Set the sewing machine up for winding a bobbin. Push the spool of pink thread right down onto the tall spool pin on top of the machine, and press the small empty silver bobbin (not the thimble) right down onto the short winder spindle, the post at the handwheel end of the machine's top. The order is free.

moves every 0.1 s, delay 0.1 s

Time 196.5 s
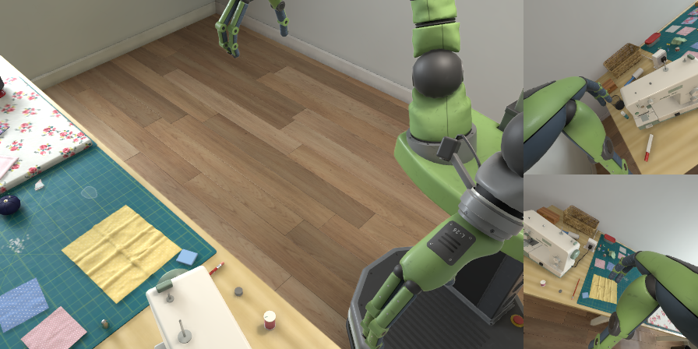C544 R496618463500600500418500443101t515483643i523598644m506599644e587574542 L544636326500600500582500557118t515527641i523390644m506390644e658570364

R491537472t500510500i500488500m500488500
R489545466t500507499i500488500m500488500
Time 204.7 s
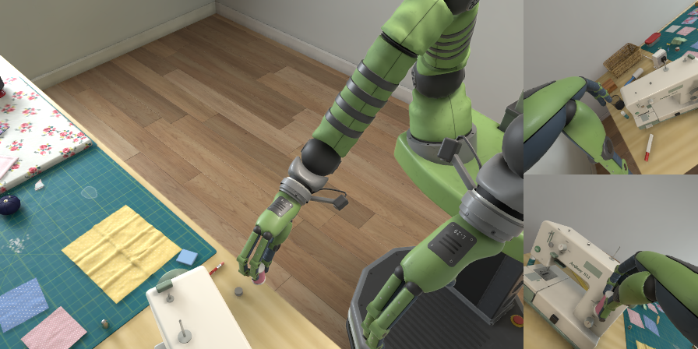C544 R494689380469589467439454435026t515522647i523562644m506563644e580579449 L545636326500600500582500557118t515527641i523390644m506390644e659570364

R479440476e496487525
R473446469499500500500e487496515
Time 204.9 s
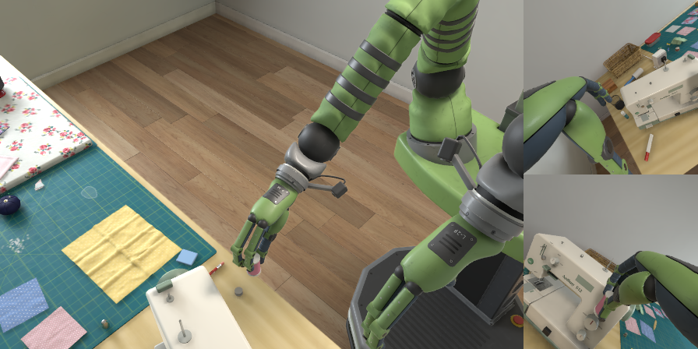C544 R491678377469589467439455435026t515522647i523562644m506563644e580576454 L545636326500600500582500557118t515527641i523390644m506390644e659570364

R468457462
R463467456499500501500
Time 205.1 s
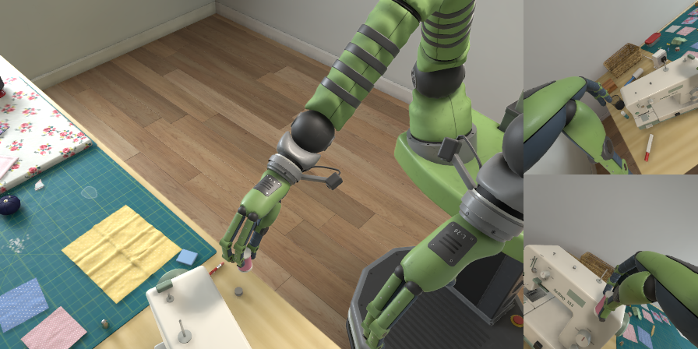C544 R486669371469589467439455435026t515522647i523562644m506563644e577576456 L545636326500600500582500557118t515527641i523390644m506390644e659570364

R460480453
R459490451
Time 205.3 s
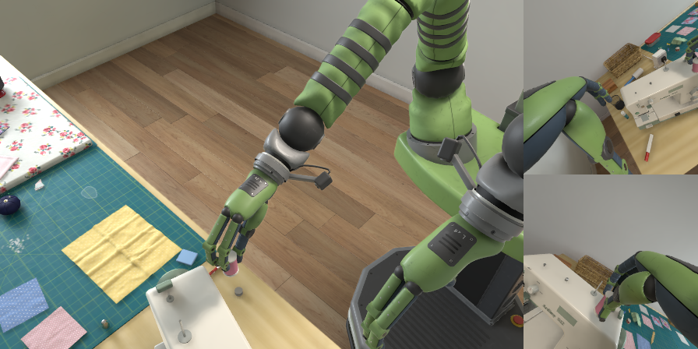C544 R480664364469589467439454435026t515522647i523562644m506563644e571579454 L545636326500600500582500557118t515527641i523390644m506390644e659570364

R462497456
R468500462
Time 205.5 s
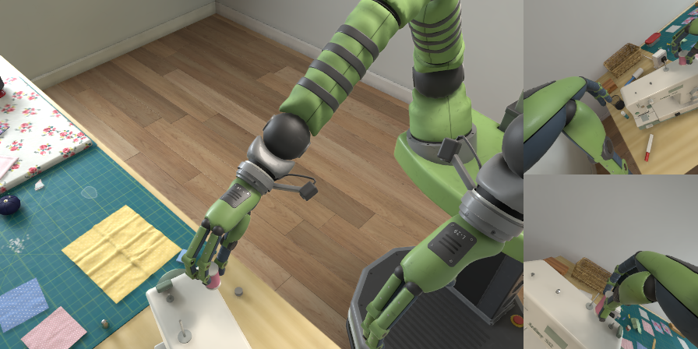C544 R473663355469589467439454435026t515522647i523562644m506563644e564585450 L545636326500600500582500557118t515527641i523390644m506390644e659570364

R477501472
R485501481
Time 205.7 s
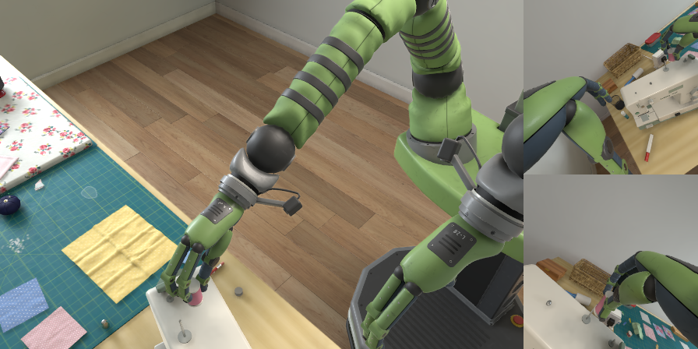C544 R467663349469589467439454435026t515522647i523562644m506563644e559589448 L545636326500600500582500557118t515527641i523390644m506390644e659570364

R492500491
R497500497
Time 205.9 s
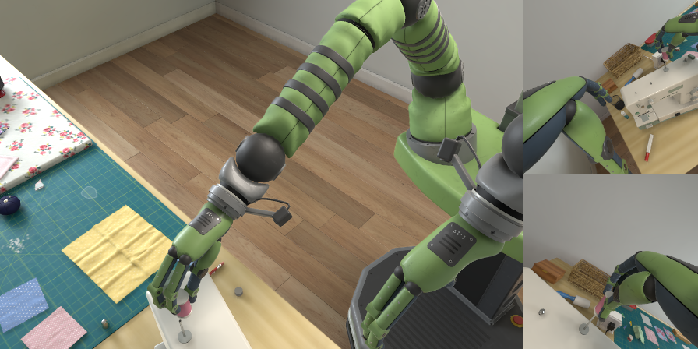C544 R465663346469589466439454435026t515522647i523562644m506563644e557591447 L545636326500600500582500557118t515527641i523390644m506390644e659570364

hold
hold
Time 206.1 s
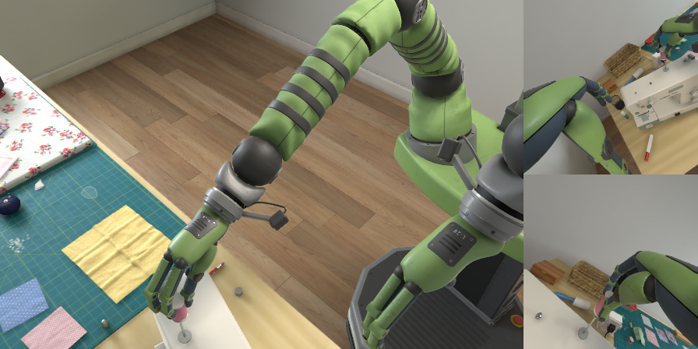C544 R464663345468589466439454435026t515522647i523562644m506563644e557592447 L545636326500600500582500557118t515527641i523390644m506390644e659570364

hold
hold
hold
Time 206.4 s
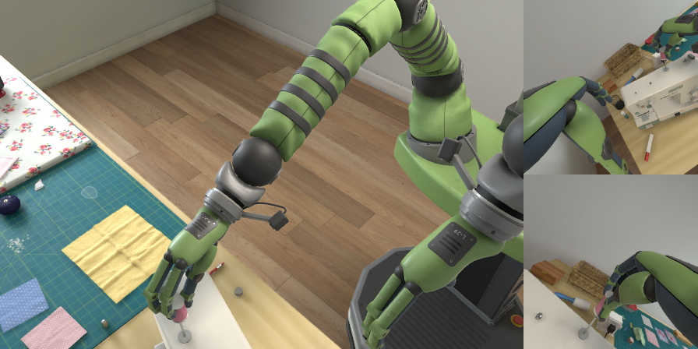C544 R464663345468589466440454435026t515522647i523562644m506563644e557592447 L545636326500600500582500557118t515527641i523390644m506390644e659570364

hold
R502499501
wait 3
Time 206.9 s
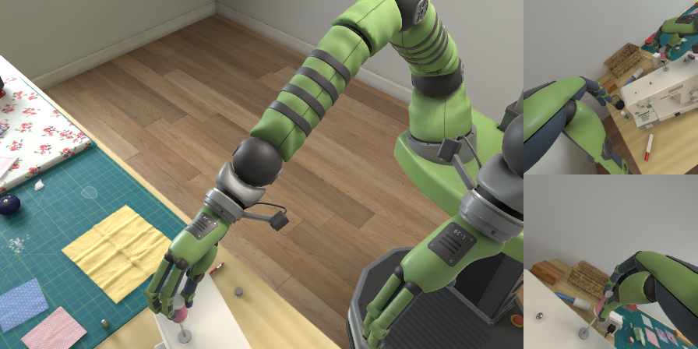C544 R464663345468589466440454435026t515522647i523562644m506563644e557592447 L545636326500600500582500557118t515527641i523390644m506390644e659570364

R500502501
R500506501
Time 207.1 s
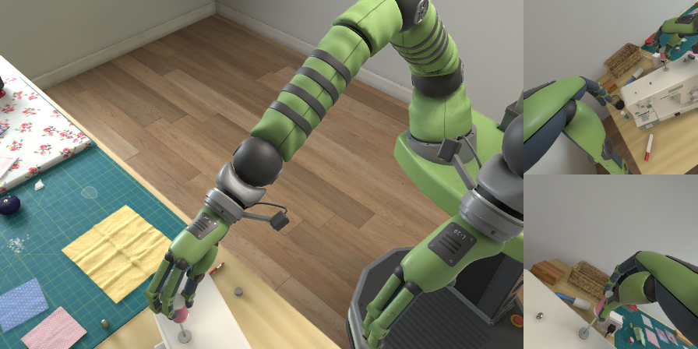C544 R464664345468589466440454435026t515522647i523562644m506563644e557592447 L545636326500600500582500557118t515527641i523390644m506390644e659570364

R500512502
R500517502
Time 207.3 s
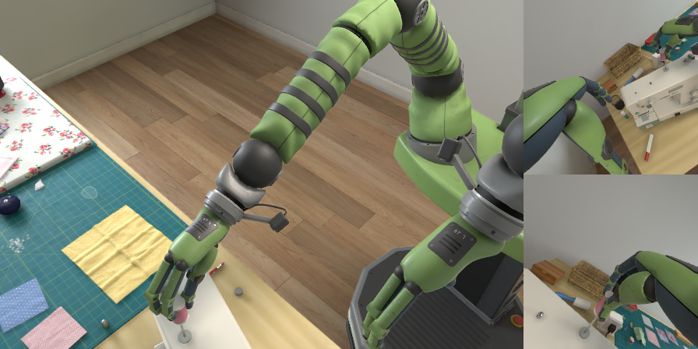C544 R464665345468589466439454435026t515522647i523562644m506563644e557592446 L545636326500600500582500557118t515527641i523390644m506390644e659570364

R501521501
R501522501
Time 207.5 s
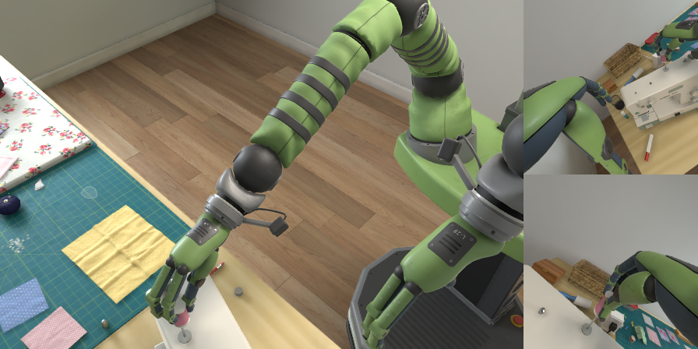C544 R464669345468589466439454435026t515522647i523562644m506563644e557593444 L545636326500600500582500557118t515527641i523390644m506390644e659570364

R501523501
R500522502
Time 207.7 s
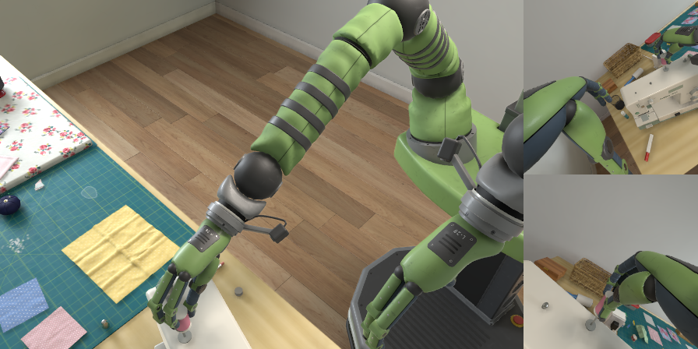C544 R464673345468589466440454435026t515522647i523562644m506563644e558595442 L545636326500600500582500557118t515527641i523390644m506390644e659570364

R500519501t501506500m500496498
R500516501
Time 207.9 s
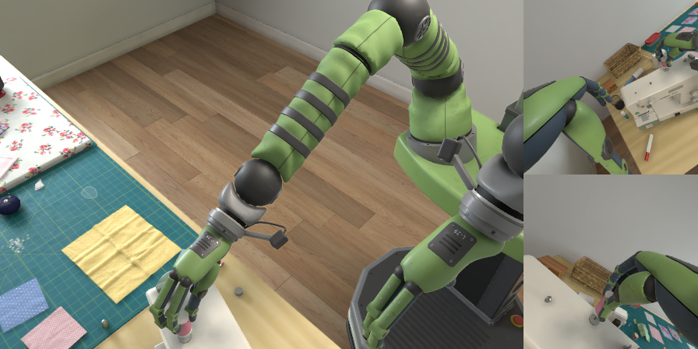C544 R464677345468589466440454435025t515522647i523562644m506563644e558596440 L545636326500600500582500557118t515527641i523390644m506390644e659570364

R501512501
R501510501
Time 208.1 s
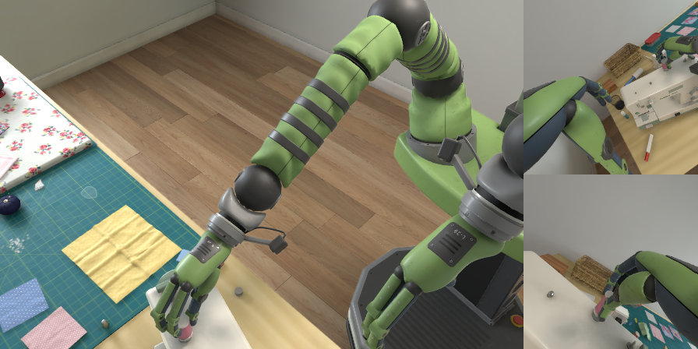C544 R464679345468589466439454435025t515522647i523562644m506562644e558597439 L545636326500600500582500557118t515527641i523390644m506390644e659570364

R501508501
R501507501
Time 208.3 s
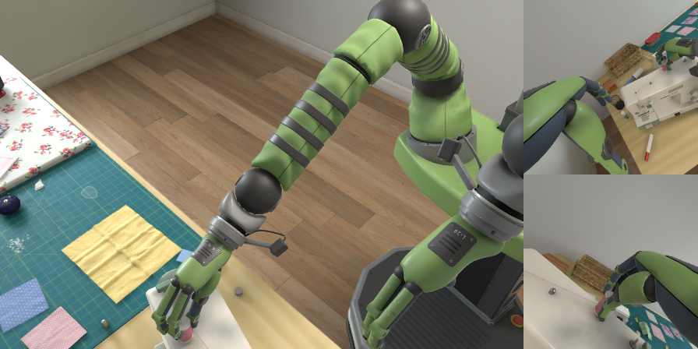C544 R464681345468588466440453435025t515522647i523562644m506563643e558598438 L545636326500600500582500557118t515527641i523390644m506390644e659570364

hold
R501504501500500500500
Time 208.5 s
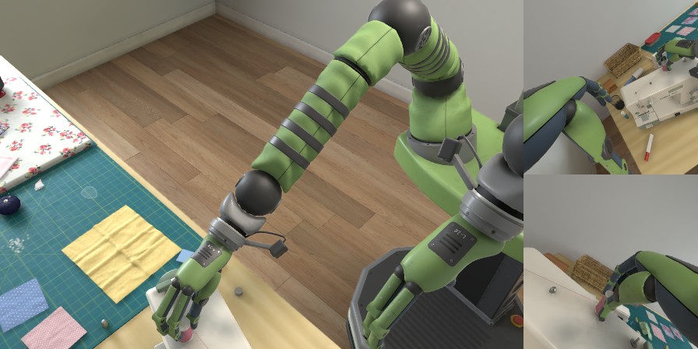C544 R464681345468588466440453435025t515522647i523562644m506563643e558598438 L545636326500600500582500557118t515527641i523390644m506390644e659570364

hold
hold
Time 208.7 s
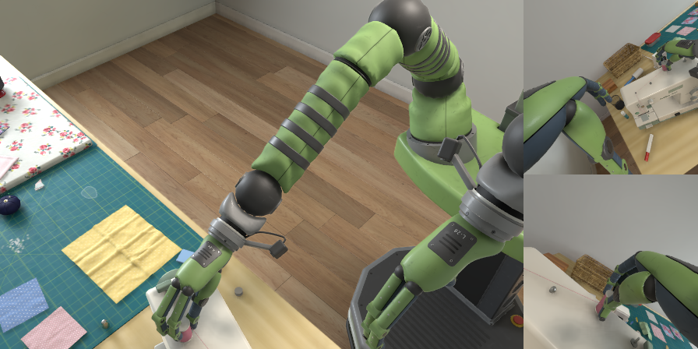C544 R464681345468588466440453436025t515523647i523562644m506563644e558598438 L545636326500600500582500557118t515527641i523390644m506390644e659570364

hold
R502500502
R503498503
hold
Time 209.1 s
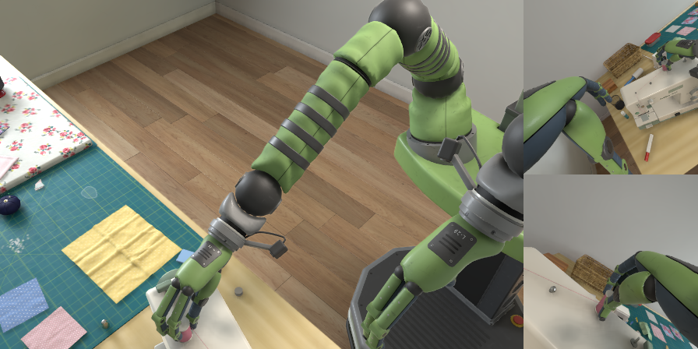C544 R464681345468588466440453435025t515523647i523562644m506564644e558598438 L545636326500600500582500557118t515527641i523390644m506390644e659570364

hold
hold
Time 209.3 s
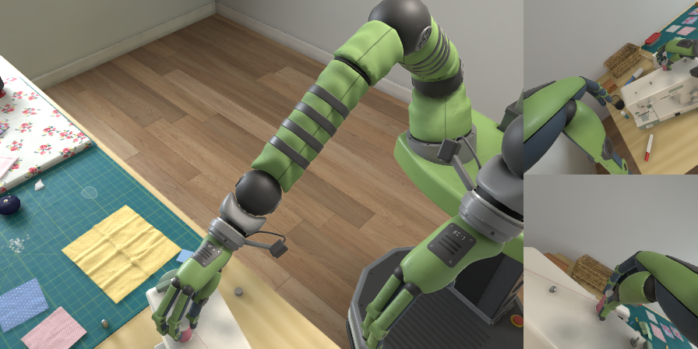C544 R464681345468588466440453435025t515523647i523563645m506564644e558598438 L545636326500600500582500557118t515527641i523390644m506390644e659570364

R501499501t500502500i500497499m500497499
R500499500t500499500i500499500m500499500
Ri500501500m500501500
R501498500t500498500i500502500m500502500
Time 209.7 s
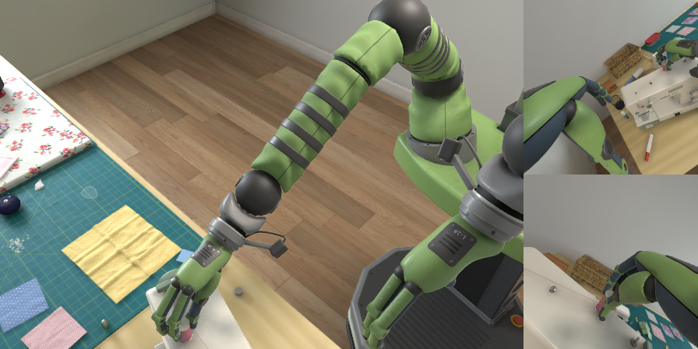C544 R464681345468588466440453435026t515522647i523563645m506564644e558598438 L545636326500600500582500557118t515527641i523390644m506390644e659570364

R501494501t500498500i500503500m500503500
R501487501t500497500i500503500m500503500
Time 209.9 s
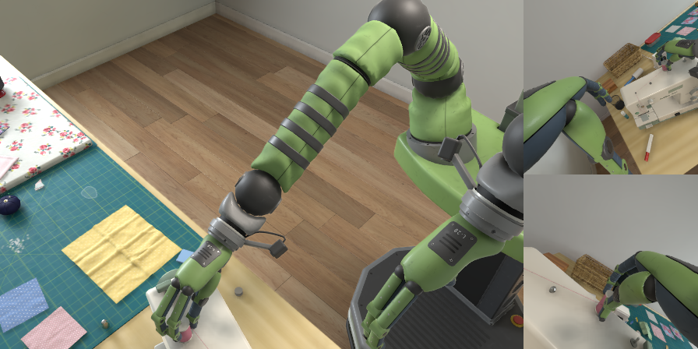C544 R464681345468588466440453435029t515521647i523565645m506566644e558598438 L545636326500600500582500557118t515527641i523390644m506390644e659570364

R500475501t500491500i500505500m500506500 L501499501
R501466505t500493499i500503499
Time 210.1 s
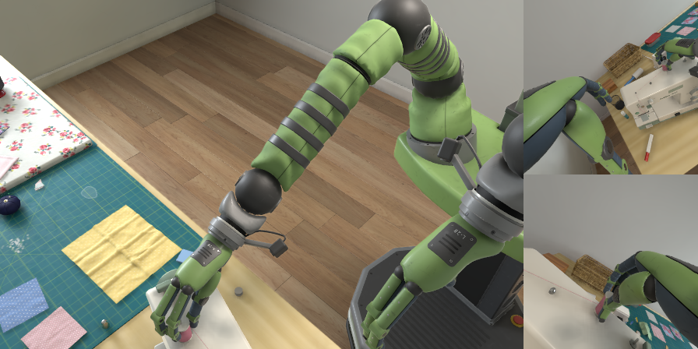C544 R464679345468588466440453435032t515520647i523567645m506568644e558597440 L545636326500600500582500557118t515527641i523390644m506390644e659570364

R505464520t500495500m500502500
R509469539t500501500i500497499m500496499
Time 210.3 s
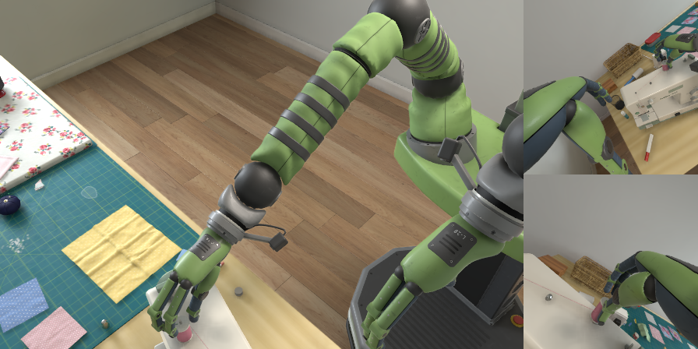C544 R464673345468588466440453435041t515515646i523569644m506572644e558593444 L545636326500600500582500557118t515527641i523390644m506390644e659570364

R513479555501500499500t500503500m500498499
R515487563502501498500t500501500i500498500m500498500e513467542
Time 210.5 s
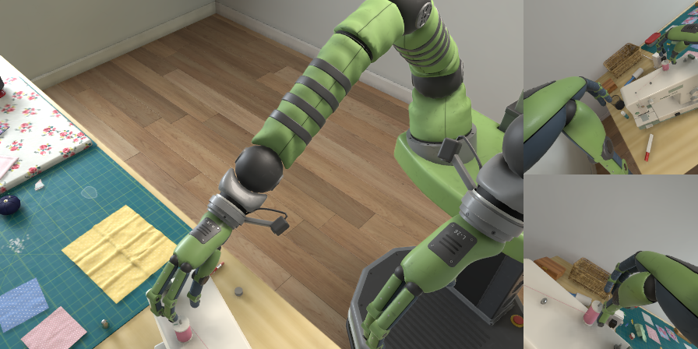C544 R466668352468588466440453436039t515515646i523568644m506569644e560587450 L545636326500600500582500557118t515527641i523390644m506390644e659570364

R515495566504502496500t500502500i500499500m500499500e511471542
R515501565505503494500t500499500m500498500
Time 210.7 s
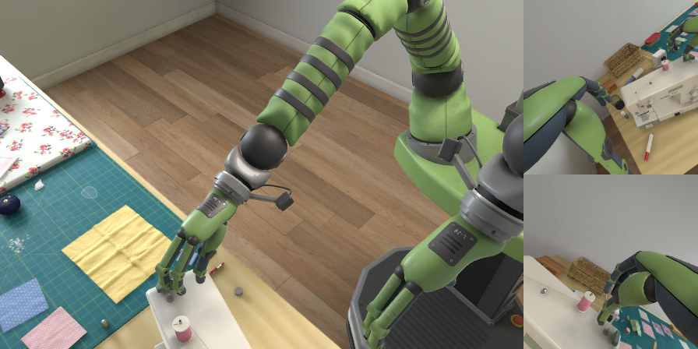C544 R468666363469589467439455435036t515516647i523566644m506569644e563582457 L545636326500600500582500557118t515527641i523390644m506390644e659570364

R515511563506504493500
R513521560506505493500
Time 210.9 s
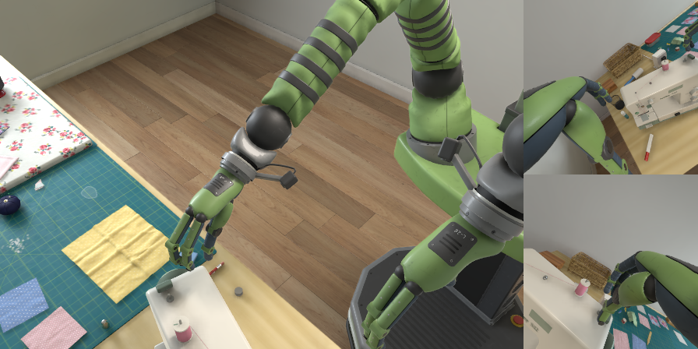C544 R471666374471591470436458435035t515516647i523566644m506568644e564578464 L545636326500600500582500557118t515527641i523390644m506390644e659570364

R513533554506504493500
R511542547506504493500
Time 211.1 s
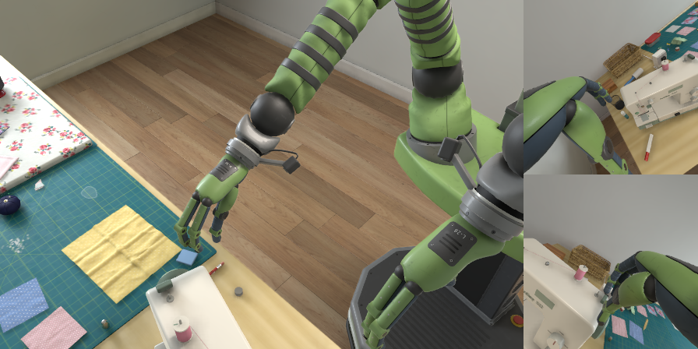C544 R473671384474593474433463436036t515516646i523566644m506567643e565576468 L545636326500600500582500557118t515527641i523390644m506390644e659570364

R509551538506504493500
R507557531506505493500
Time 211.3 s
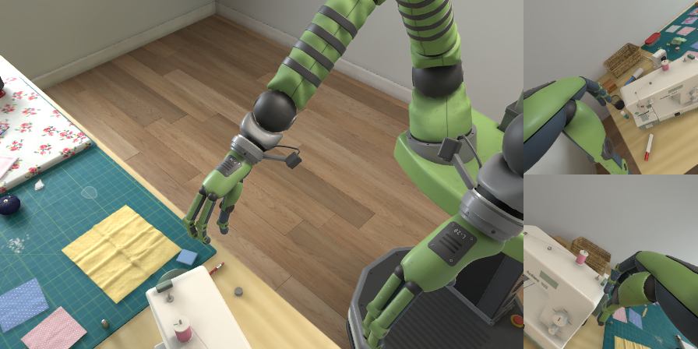C544 R475678392477595477430468436036t515516646i523566644m506567643e564576468 L545636326500600500582500557118t515527641i523390644m506390644e659570364

R505562524506505493500
R504563519506504493500
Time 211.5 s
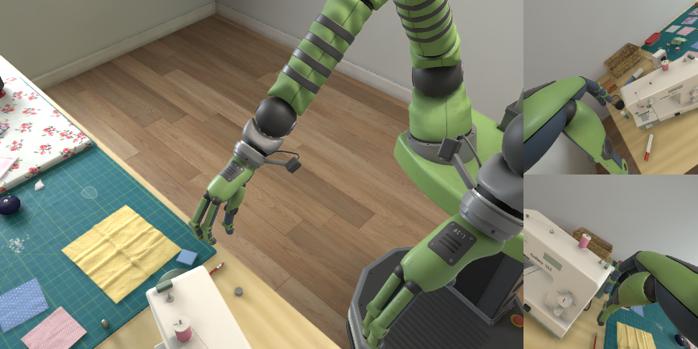C544 R476688397481596481427473437036t515516646i523566644m506567643e562579465 L545636326500600500582500557118t515527641i523390644m506390644e659570364

R503564516506504493500
R503565514506504493500
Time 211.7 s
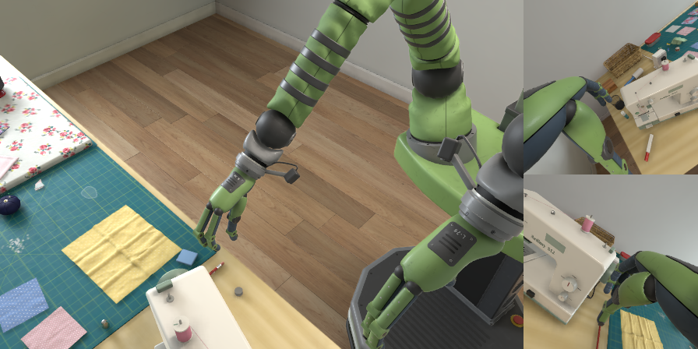C544 R477699401484598485425478438036t515516646i523566644m506567643e558583460 L545636326500600500582500557118t515527641i523390644m506390644e659570364

R503566513506504493500e481533464
R503565513506504494500e481536464
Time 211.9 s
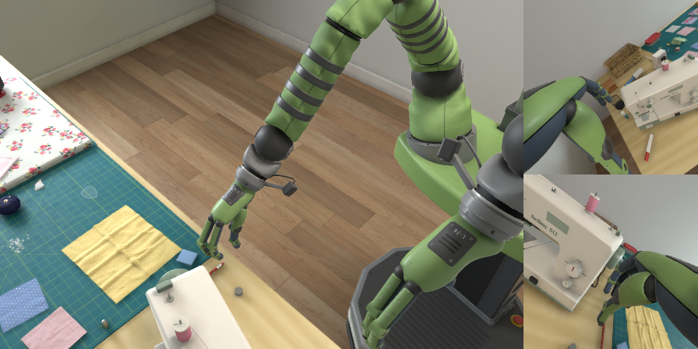C544 R477710403488599489422484439036t515516646i523566644m506567643e555588454 L545636326500600500582500557118t515527641i523390644m506390644e659570364

R503564513506504495500
R503562513505503495500
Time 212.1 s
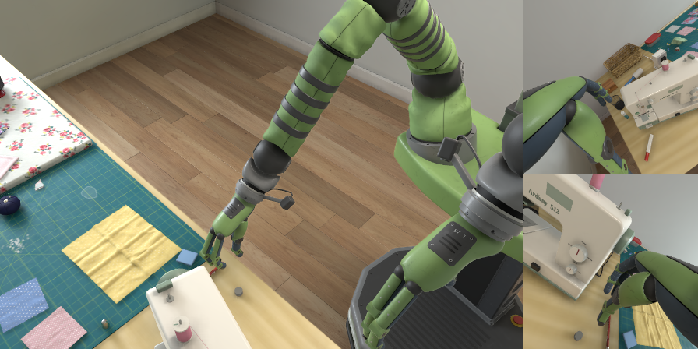C544 R478722405492599493420489440036t515516646i523566644m506567643e552594448 L545636326500600500582500557118t515527641i523390644m506390644e659570364

R503556512503502497500
R502547510
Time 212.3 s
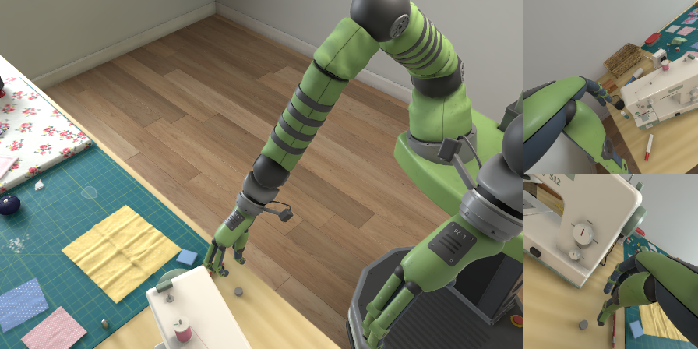C544 R478732407494600496419493442036t515516646i523566644m506567643e548601444 L545636326500600500582500557118t515527641i523390644m506390644e659570364

R503535508
R502523506
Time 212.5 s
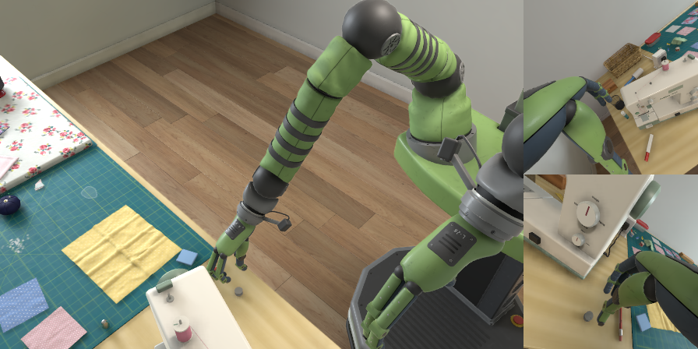C544 R479741409495600497419494442036t515516646i523566644m506567643e546606441 L545636326500600500582500557118t515527641i523390644m506390644e659570364

R501512504
hold
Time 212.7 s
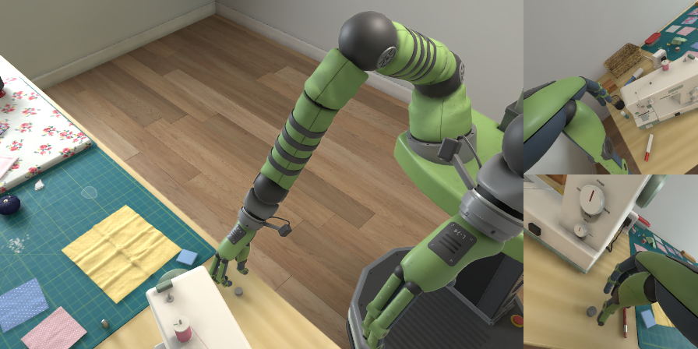C544 R479745410495600497419494442036t515516646i523566644m506567643e545608440 L545636326500600500582500557118t515527641i523390644m506390644e659570364

hold
hold
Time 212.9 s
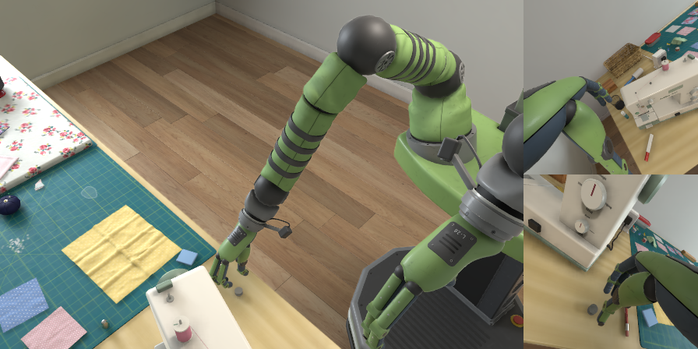C544 R479745410495600497419494442036t515516646i523566644m506567643e545608440 L545636326500600500582500557118t515527641i523390644m506390644e659570364

R502504499t500503500i500498500m500498500
R502509498t500502500i500499500m500499500
